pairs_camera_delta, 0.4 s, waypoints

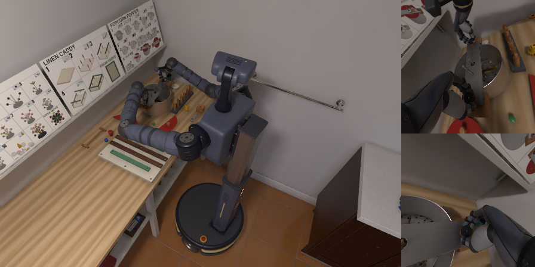R -264 -383 1771, -7 66 75, -53 -66 53, 20, tips 15 29 124, 25 64 125, 6 64 125, -10 41 58, -22 40 52. L -359 -209 1610, -7 66 75, 4 75 -66, 20, tips 16 -28 124, 23 -63 125, 5 -64 124, -10 -40 58, -21 -40 52. Base. Camera 2090, 7 -66 -75

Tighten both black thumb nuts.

R: position x=+0 y=-1 z=-1 rotation rx=-2.0 ry=+23.0 rz=+25.5 grip=-15 thumb thumb_x=+4 thumb_y=+30 thumb_z=-12 index index_x=-3 index_y=-17 index_z=-6 middle middle_x=-1 middle_y=-14 middle_z=-6 ring ring_x=+0 ring_y=+0 ring_z=-1 little little_x=+0 little_y=+1 little_z=-1 | L: position x=-2 y=+0 z=-1 rotation rx=-1.9 ry=+22.7 rz=+25.5 grip=-15 thumb thumb_x=+1 thumb_y=-26 thumb_z=-10 index index_x=-2 index_y=+16 index_z=-6 middle middle_x=+0 middle_y=+13 middle_z=-6 ring ring_x=+0 ring_y=-1 ring_z=-2 little little_x=+0 little_y=-1 little_z=-1 | base forward=+0 left=+0 turn_left=+0.0
